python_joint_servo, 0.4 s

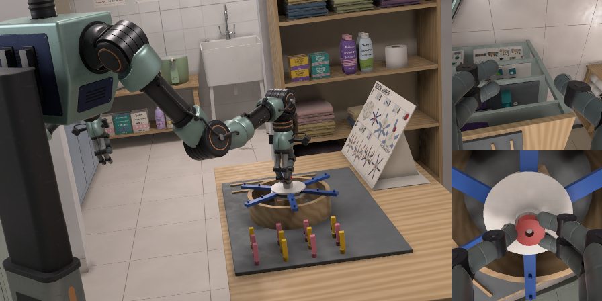R joints 24 17 75 15 -100 166, 537 -362 128, -1 0 -100, -98 -18 1, 17, tips 0 -17 144, 12 17 146, -12 18 146. L joints -7 14 123 14 -101 -137, 417 279 175, 25 0 -97, 79 58 20, 54, tips 0 36 145, 12 -35 147, -12 -35 146. Torso joints 937. Base. Camera -959 -1310 789, 75 59 -30, 58 -80 -12
right.servo_j([0.421, 0.290, 1.311, 0.264, -1.749, 2.889])
right.gripper.move(0.017)
right.move_thumb(0.000, -0.017, 0.144)
right.move_index(0.012, 0.017, 0.146)
right.move_middle(-0.012, 0.018, 0.146)
left.servo_j([-0.125, 0.248, 2.153, 0.240, -1.759, -2.388])
left.gripper.move(0.054)
left.move_thumb(0.000, 0.036, 0.145)
left.move_index(0.012, -0.035, 0.147)
left.move_middle(-0.012, -0.035, 0.146)
torso.move(0.937)
base.move(0.000, 0.000, 0.000)

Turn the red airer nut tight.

right.servo_j([0.411, 0.293, 1.317, 0.271, -1.732, 2.859])
right.gripper.move(0.005)
right.move_thumb(0.000, -0.018, 0.144)
right.move_index(0.012, 0.018, 0.146)
right.move_middle(-0.012, 0.019, 0.146)
left.servo_j([-0.123, 0.245, 2.151, 0.236, -1.759, -2.391])
left.gripper.move(0.055)
left.move_index(0.012, -0.036, 0.146)
left.move_middle(-0.012, -0.036, 0.146)
